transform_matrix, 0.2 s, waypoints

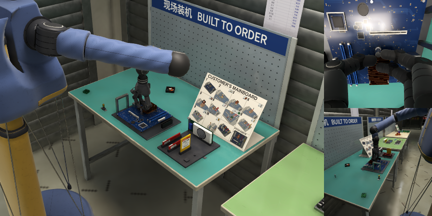R 583 -285 58, 0 2 -100, 18 98 2, 2, tips 0 -14 159, 15 14 161, -15 6 158. Base. Camera -776 -1670 1309, 62 56 -54, 67 -74 1
matrix: -0.983 0.182 -0.002 0.583 0.182 0.983 0.018 -0.285 0.006 0.018 -1.000 0.058; gripper: 0.002; thumb: 0.000 -0.014 0.159; index: 0.015 0.014 0.161; middle: -0.015 0.006 0.158
base: 0.000 0.000 0.000

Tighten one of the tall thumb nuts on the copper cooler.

matrix: -0.814 0.581 -0.004 0.579 0.581 0.814 0.014 -0.289 0.011 0.009 -1.000 0.058; gripper: 0.000; thumb: 0.000 -0.008 0.155; index: 0.015 0.008 0.158; middle: -0.015 0.006 0.157
